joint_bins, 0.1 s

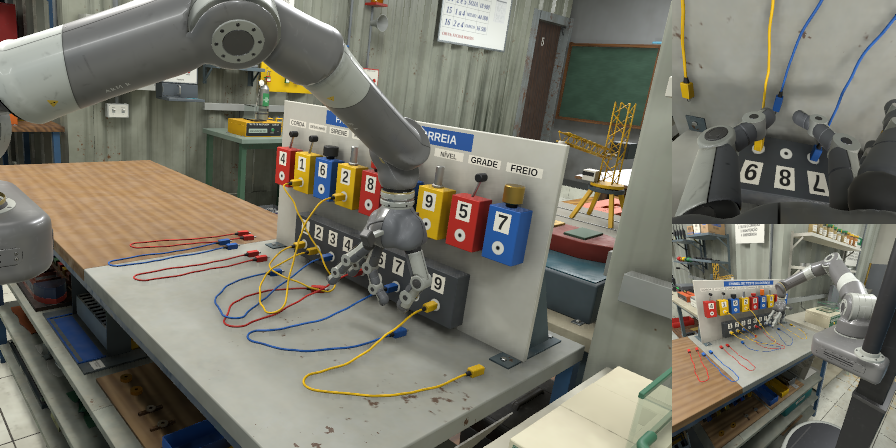R joints 46 62 47 79 -71 68 -105, 699 -212 79, 6 -5 -100, -14 99 -6, 22, tips 0 -24 176, 30 125 156, 0 22 178, -30 124 157. Torso joints 839. Base. Camera -18 -828 467, 65 71 -27, 75 -65 9

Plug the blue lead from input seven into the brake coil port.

127 129 127 129 127 127 129 37 128 128 128 128 128 128 128 128 128 128 128 128 128 128 128 128
